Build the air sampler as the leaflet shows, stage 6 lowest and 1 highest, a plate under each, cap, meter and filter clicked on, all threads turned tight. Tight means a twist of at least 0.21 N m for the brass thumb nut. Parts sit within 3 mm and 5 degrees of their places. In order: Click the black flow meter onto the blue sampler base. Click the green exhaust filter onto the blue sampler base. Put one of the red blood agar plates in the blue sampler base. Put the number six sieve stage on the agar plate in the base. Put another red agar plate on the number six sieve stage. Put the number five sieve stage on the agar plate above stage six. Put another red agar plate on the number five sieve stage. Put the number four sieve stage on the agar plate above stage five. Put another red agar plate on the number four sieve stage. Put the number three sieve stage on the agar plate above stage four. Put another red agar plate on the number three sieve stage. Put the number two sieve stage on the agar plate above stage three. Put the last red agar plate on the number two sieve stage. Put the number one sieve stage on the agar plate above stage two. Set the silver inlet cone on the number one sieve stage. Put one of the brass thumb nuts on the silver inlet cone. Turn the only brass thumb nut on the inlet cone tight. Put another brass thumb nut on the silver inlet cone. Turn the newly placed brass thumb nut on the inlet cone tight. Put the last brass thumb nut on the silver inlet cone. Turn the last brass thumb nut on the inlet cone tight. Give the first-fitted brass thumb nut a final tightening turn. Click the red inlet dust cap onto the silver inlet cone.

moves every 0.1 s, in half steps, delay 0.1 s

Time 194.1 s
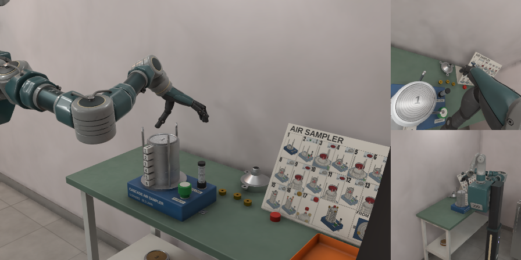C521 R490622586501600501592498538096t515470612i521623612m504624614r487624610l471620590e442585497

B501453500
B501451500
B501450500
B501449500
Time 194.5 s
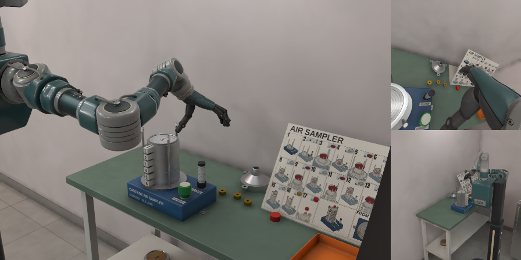C521 R504622577501600501592498538096t515470612i521623612m504624614r487624610l471620590e458585486

B501449500
B501449500
B501450500
B501451500
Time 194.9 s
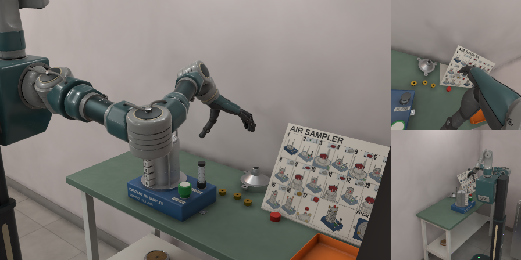C521 R525622564501600501592498538096t515470612i521623612m504624614r487624610l471620590e477585475

B501453500
B501455500
B501458500
B501461500
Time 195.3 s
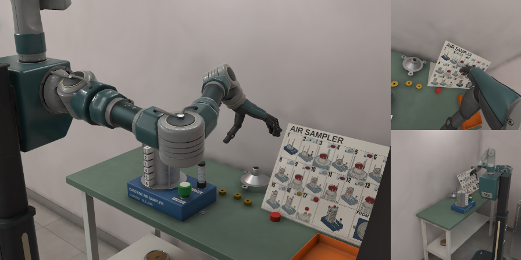C521 R540622554501600501592498538096t515470612i521623612m504624614r487624610l471620590e494585464

B501464500
B501468500
B501473500
B500477500
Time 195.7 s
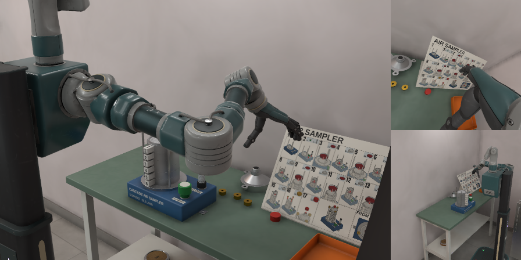C521 R555622545501600501592498538096t515470612i521623612m504624614r487624610l471620590e507585456

B500482500
B500486500
B500491500
hold
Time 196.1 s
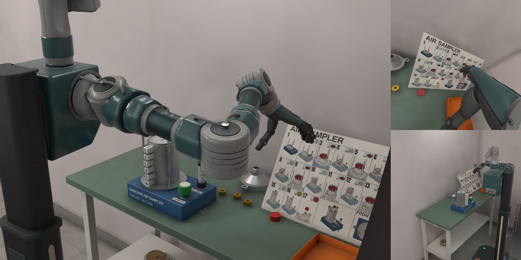C521 R562622541501600501592498538096t515470612i521623612m504624614r487624610l471620590e514585452

hold
hold
hold
hold
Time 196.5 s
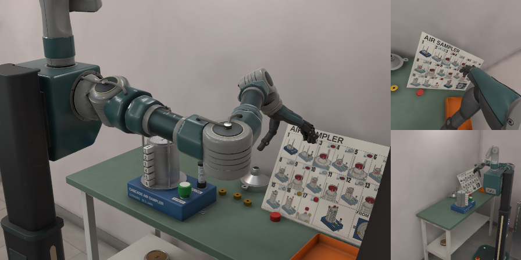C521 R562622540501600501592498538096t515470612i521623612m504624614r487624610l471620590e515585451

hold
Rt500501501i500498502m500499501r500499501
R496498500t501506505i501493507m501496504r500484505l500496504
Rt502511508i502489509m502490508r500440499l502466516
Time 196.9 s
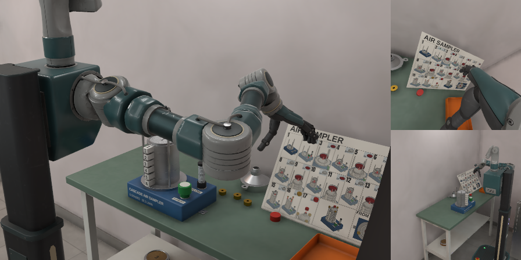C521 R563622540501600501592498538096t515470613i521623613m504624614r487624610l471620590e514585451

Rt500515509i502485510m502485510r502424474l506430504
Rt501512506m501486508r503438452l507426472
Rt499508503i501493503l506454457
Rl502487467
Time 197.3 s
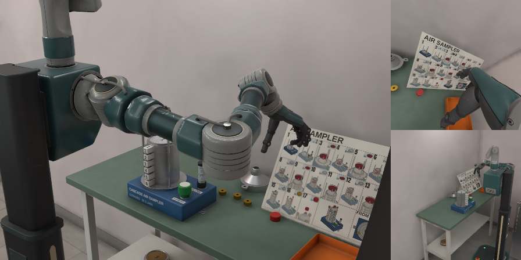C521 R563622540501600501592498538096t516483621i523610622m506612623r488555600l474567604e514585451

Rr500499494l501499486
Rt499500500
Rr500500498l501500498
Rl500500498
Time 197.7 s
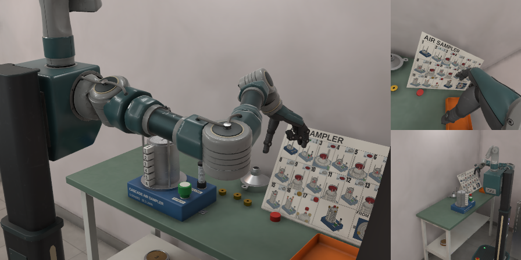C521 R563622540501600501592498538096t515488623i524606624m506606626r490540567l479538561e514585451

R496496506500502500500t500508502i500493502m500497500
R494484528500508500500t500514502i500488502m500491500l500500499
R490476559500516500500t500516501i500485501m500489500
R488482589500524500500t500511500i500489500m500489500
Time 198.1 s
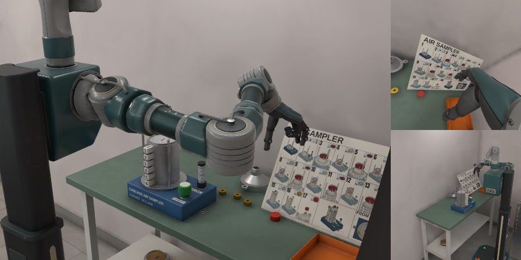C521 R562620544501600501594498534086t515497625i524597626m506600626r490540566l478539560e516583453

R486492609500530500500t500509499i500491499m500489499
R486502615500532500500t500505500i500491500m500488500
R484512615500530500500t500507500i500496500m500489500
R484520611500530500500i500496500m500495500e534454640
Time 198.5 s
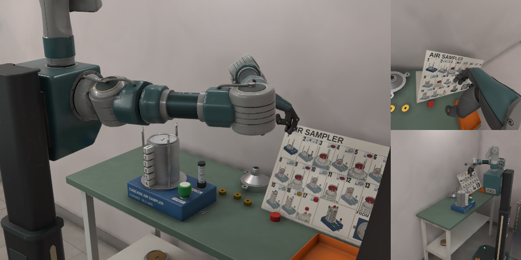C521 R560619566501600501599499514062t515508624i524584626m506586625r490540566l479539560e529572475

R484526609500530500500i500499500m500499500
R485534607500532500500t500513499i499492499m500495499r500500498l500501498
R485544605500532502500t500503500i500498500m500498500r501500500l500501500
R485554599502530500500t500512498i500493499m500493499r500500498l500500498
